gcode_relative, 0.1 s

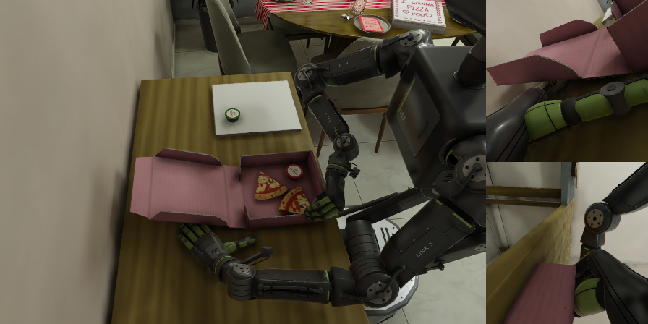R 340 140 844, 75 34 -57, -29 94 17, 0, tips 15 38 124, 21 50 125, 5 50 126, -12 46 121, -28 49 109. L 632 197 762, 24 -29 -93, -54 76 -37, 96, tips 122 0 37, 26 -143 97, 4 -154 102, -18 -144 99, -39 -121 88. Base. Camera 554 612 1683, -2 -62 -78, -100 2 1

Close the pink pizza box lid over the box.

T1 G91 G1 X-0.3 Y0.2 Z-0.2
T2 G91 G1 X-0.8 Y-5.3 Z5.1 A-3.1 B-0.2 C-1.2 S96.0
